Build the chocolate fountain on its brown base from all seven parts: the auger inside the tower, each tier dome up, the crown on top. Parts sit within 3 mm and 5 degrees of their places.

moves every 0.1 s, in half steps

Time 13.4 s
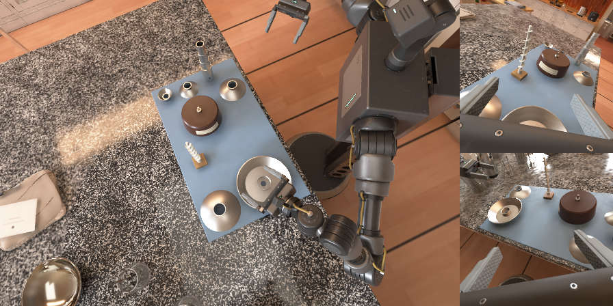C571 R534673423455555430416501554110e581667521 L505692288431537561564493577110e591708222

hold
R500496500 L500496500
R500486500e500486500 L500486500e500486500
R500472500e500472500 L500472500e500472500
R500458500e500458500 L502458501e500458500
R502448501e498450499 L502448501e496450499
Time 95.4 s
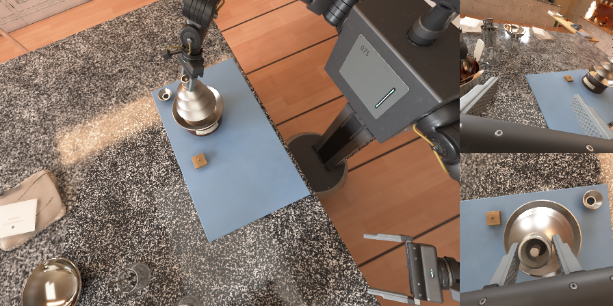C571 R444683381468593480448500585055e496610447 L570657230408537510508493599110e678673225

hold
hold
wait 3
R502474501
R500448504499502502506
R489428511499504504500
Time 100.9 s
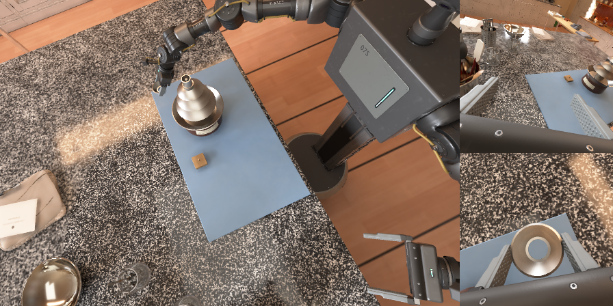C571 R393727412449584484471500596073e488652436 L570657230408537510508493599110e678673225

R509378473e501406520
R510382470e503414508
R512384466
R514386460500500500500
R518388455
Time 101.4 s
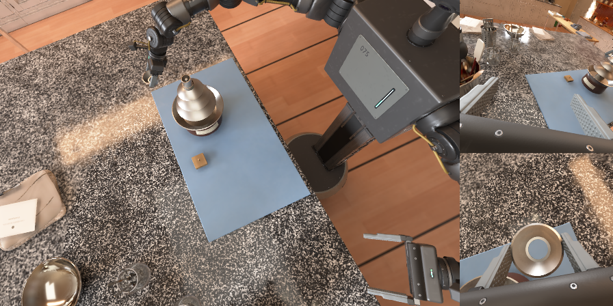C571 R396697404449584484470500596073e489631438 L570657230408538510508493599110e678673225

R525392450
R533398444
R542402437
R555412438
R566418438
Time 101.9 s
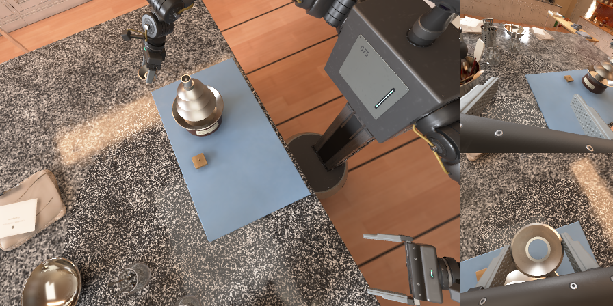C571 R406673389448584484471500596073e492616436 L570657229408537510508493599110e678673225

R579428448
R591436455
R601452469e521456528
R603470479e521462532
R599490490e523464533
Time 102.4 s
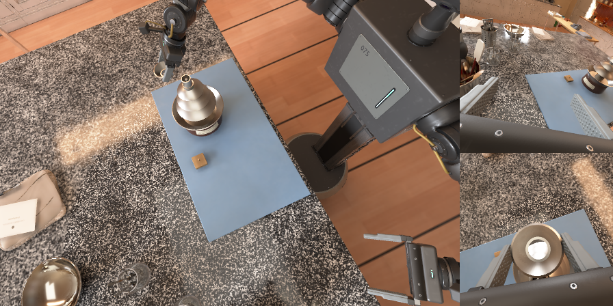C571 R430660380448584484471500596073e497604441 L570657229408537510508493599110e678673225

R587506498e521474532
R568514503
R550518505
R526520504
R510520502
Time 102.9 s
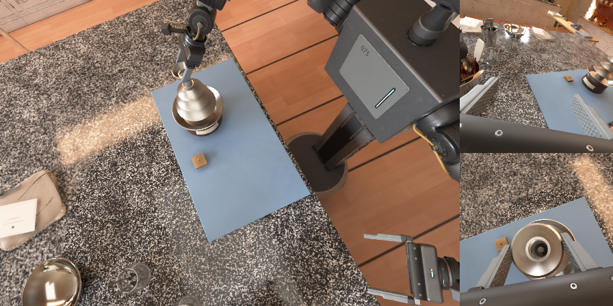C571 R443664381449584484470500596073e500601448 L570657230408537510508493599110e678673225

R502512501
R500504500500502500500
hold
hold
R502500501
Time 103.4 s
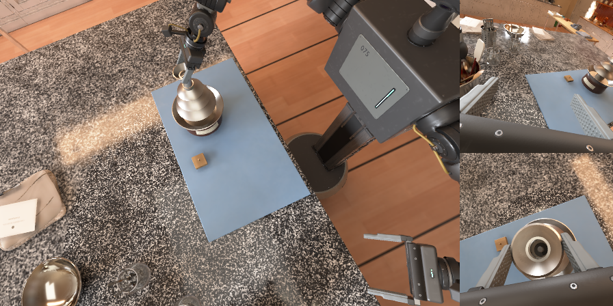C571 R443665381449584485471500596073e500602448 L570657229408537510508493599110e678673225

R502502501
R499506502
R499508502
R500508500
R502508501
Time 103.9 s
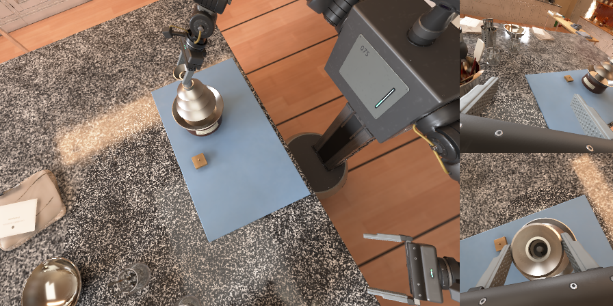C571 R443666381449584485471500596073e500603448 L570657230408538510508493599110e678673225

R500510500
R500510500
R500510500
R502510501
R502510501
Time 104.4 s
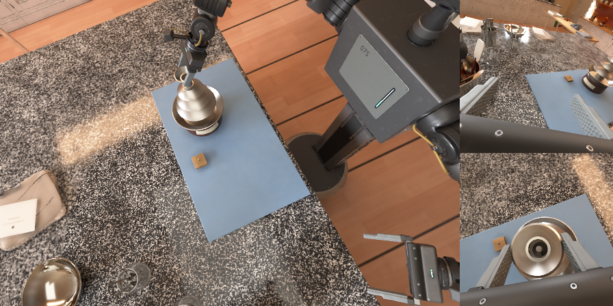C571 R443669381449584485471500596073e499604448 L570657230408538510508493599110e678673225

R500508500
R500508500
R500508500
R502506501
R500500500
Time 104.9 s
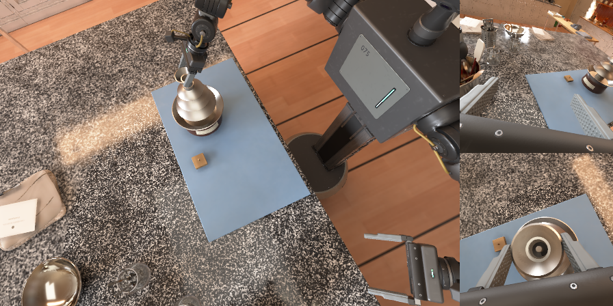C571 R443670381448584484471500596073e499605448 L570657230408537510508493599110e678673225

hold
hold
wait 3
R502500501500500500521
hold
hold
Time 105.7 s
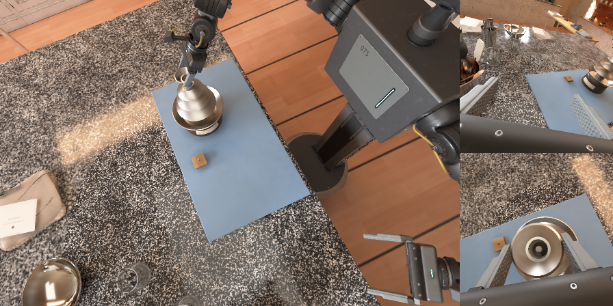C571 R443670381448584485471500596079e499605448 L570657230408538510508493599110e678673225

hold
hold
hold
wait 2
R504480501
R509462504
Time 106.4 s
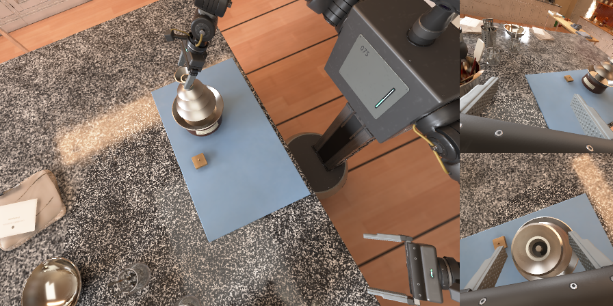C571 R443668381449584485471500596094e499604448 L570657230408538510508493599110e678673225

R519456506e519466506
R535462510e525460512
R558470517e532460523
R579478523e539458533
R591484530e541460538
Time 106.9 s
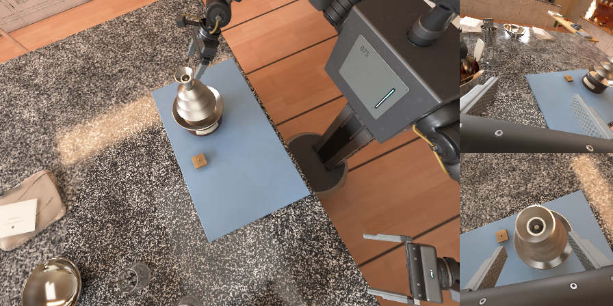C571 R456660385448584484471500596094e506595453 L570657229408538510508493599110e678673225

R597484532e545458538
R593488531e545460533
R585492525e541466527
R568496519
R548498515
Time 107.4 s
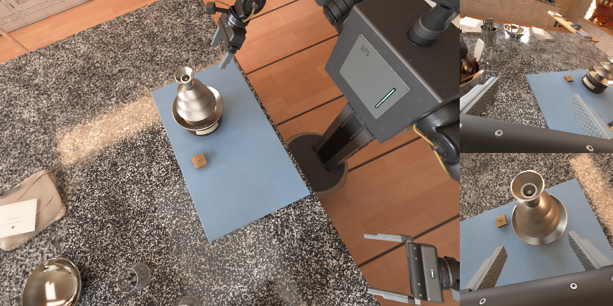C571 R477657391448584484471500596094e516587460 L570657230408537510508493599110e678673225

R524500510
hold
hold
R501500498
hold
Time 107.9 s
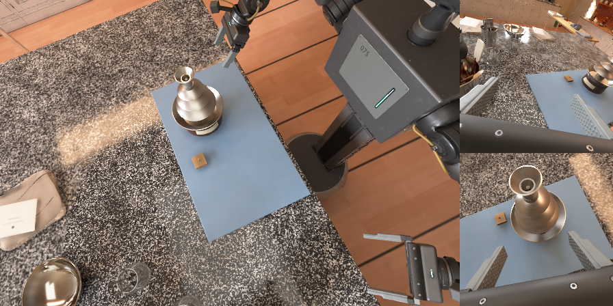C571 R479657392448584485471500596094e517586461 L570657230408538510508493599110e678673225

hold
hold
hold
hold
hold
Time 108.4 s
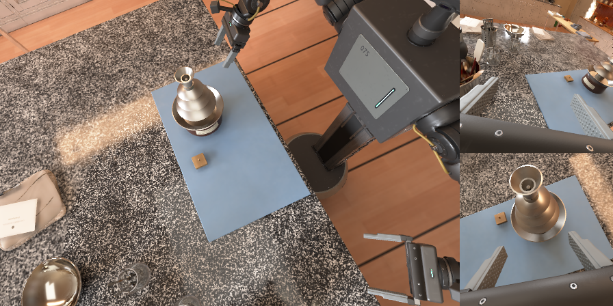C571 R479657392448584485471500596094e517586461 L570657230408537510508493599110e678673225

hold
hold
hold
hold
hold
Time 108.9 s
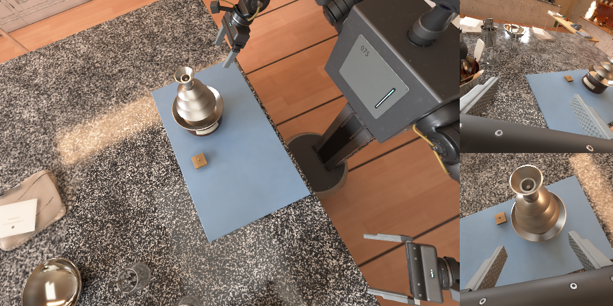C571 R479657392448584485471500596094e517586461 L570657230408537510508493599110e678673225

done
